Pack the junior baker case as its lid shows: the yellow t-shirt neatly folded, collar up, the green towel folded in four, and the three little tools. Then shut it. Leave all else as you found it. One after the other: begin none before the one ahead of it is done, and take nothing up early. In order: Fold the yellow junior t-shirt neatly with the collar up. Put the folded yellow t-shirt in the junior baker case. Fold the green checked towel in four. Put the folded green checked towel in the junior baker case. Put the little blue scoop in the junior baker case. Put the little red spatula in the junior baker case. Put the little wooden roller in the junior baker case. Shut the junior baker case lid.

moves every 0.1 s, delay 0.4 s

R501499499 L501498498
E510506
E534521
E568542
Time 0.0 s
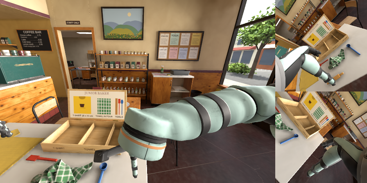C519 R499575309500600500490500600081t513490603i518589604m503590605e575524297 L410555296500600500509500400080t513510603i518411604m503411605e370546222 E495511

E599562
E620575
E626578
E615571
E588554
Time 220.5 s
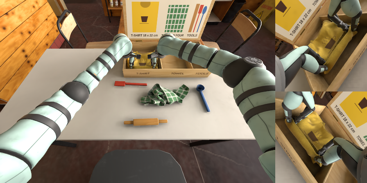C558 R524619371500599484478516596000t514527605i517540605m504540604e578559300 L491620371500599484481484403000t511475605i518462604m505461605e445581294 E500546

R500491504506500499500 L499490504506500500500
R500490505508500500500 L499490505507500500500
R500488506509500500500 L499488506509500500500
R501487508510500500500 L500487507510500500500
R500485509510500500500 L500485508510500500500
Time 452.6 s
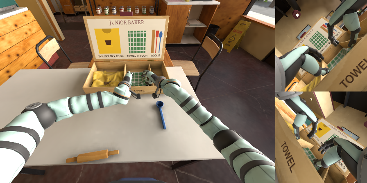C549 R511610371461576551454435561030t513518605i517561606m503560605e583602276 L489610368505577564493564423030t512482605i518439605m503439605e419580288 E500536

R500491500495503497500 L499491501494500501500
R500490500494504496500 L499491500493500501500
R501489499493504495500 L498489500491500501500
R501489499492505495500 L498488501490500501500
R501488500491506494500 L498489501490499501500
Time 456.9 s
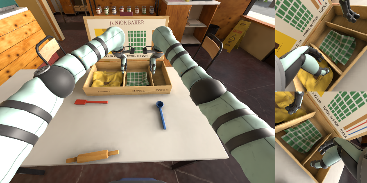C549 R522595372504594466489534593037t517508605i519558606m503556606e554561299 L480595372497594466492466406030t512482605i518439605m503439605e444551299 E500536

Rt504494498i500494498m500495498
Rt504496499i500494499m501495498
Rt504498499i500495499m501495498
Rt504499500i499495499
Rt504499500i499496499
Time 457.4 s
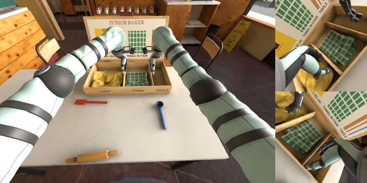C549 R522595372504594466489534593040t523497605i518551606m503549605e554561299 L480595372497594466492466406030t512482605i518439605m503439605e444551299 E500536

Rt504500499 Lt505505500i500503500m500504500
Rt506500499i500498499 Lt504514500i501503501m499504501
Rt506500499 Lt504511501i501503501
Lt504508501i500503500m500504500
Rt505500499 Lt504506500i500503500m500505499
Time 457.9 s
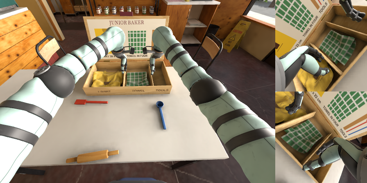C549 R522595372504594466489534593038t529493604i517543604m504543602e554561299 L480595372497594466492466406030t512482605i518439605m503439605e444551299 E500536

Rt505500498 Lt504507500i500503500m501505499
Rt506500498 Lt504507500i500503500m500505499
Rt505500498 Lt504506500i500504500m500505499
Lt504506499i499504500m500505499
Rt503500499 Lt505505499i499504500m500505499
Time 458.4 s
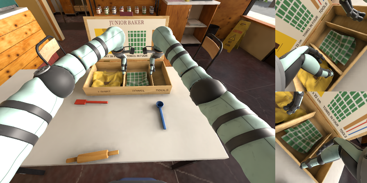C549 R522595372504594466489534593037t537493602i517541603m504542602e554561299 L480595372497594466492466406038t519495605i519444606m503445606e444551299 E500536

Rt503500499 Lt505503499i499505499m501505499
Rt503500499 Lt505502498i500506498m501505498
Rt503500499 Lt506501499i500506498
Rt503500499 Lt506501499i500505498m500502499
Rt503501499 Lt504500499i500504499
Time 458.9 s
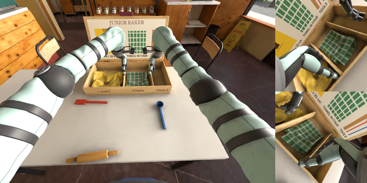C549 R522595372504594466489534593036t544493600i517541603m504542602e554561299 L480595372497594466492466406042t525505605i518449606m503453604e444551299 E500536

Rt503501499 Lt506499499
Rt503501499 Lt506500499
Rt503500499
Rt503500499 Lt505500499
Rt503500499 Lt506499498
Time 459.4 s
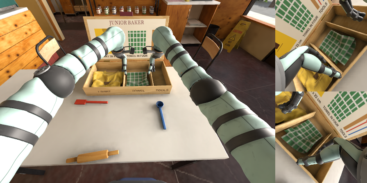C549 R522595372504594466489534593036t548493598i517541603m504542602e554561299 L480595372497594466492466406037t534507603i518457603m504458602e444551299 E500536

Rt504501498 Lt506499498
Rt504501498
Rt504501498
Lt501501499
Rt503500499 Lt502500499
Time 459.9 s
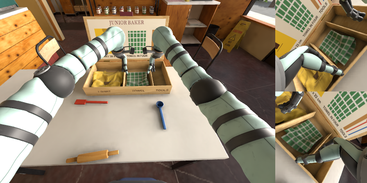C549 R522595372504594466489534593036t553494597i517541603m504542602e554561299 L480595372497594466492466406036t542507601i518458603m504458602e444551299 E500536

Rt503500498 Lt503500499
Rt504500498 Lt503500499
Rt504501498 Lt503500499
Rt503504498i500498498m500497497 Lt504500499
Rt504503497
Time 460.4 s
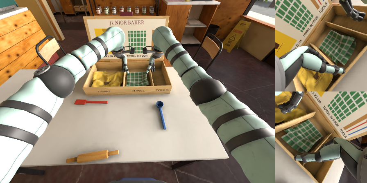C549 R522595372504594466489534593035t558495594i517541603m504542602e554561299 L480595372497594466492466406036t546506599i518458603m504458602e444551299 E500536

Rt503503498i500498499m500497498 Lt504499498
Rt502506499i500498499 Lt505499498
Rt501507499 Lt505499498
Rt501507499 Lt504500498
Rt502504499 Lt505499497
